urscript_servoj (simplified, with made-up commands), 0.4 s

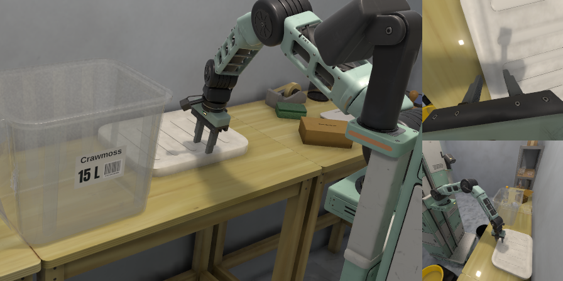R joints 9 64 -14 74 23 36 67, 847 -297 953, 15 -2 -99, 98 -15 15, 46. Torso joints 842. Camera -140 855 1684, 58 -69 -43, -73 -68 12
servoj([0.1486, 1.1231, -0.2359, 1.2892, 0.4032, 0.6198, 1.1670])
rq_move(149)
set_torso([0.842])

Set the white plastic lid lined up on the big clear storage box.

servoj([0.2784, 1.0520, -0.0267, 1.5466, 0.4775, 0.1708, 0.9766])
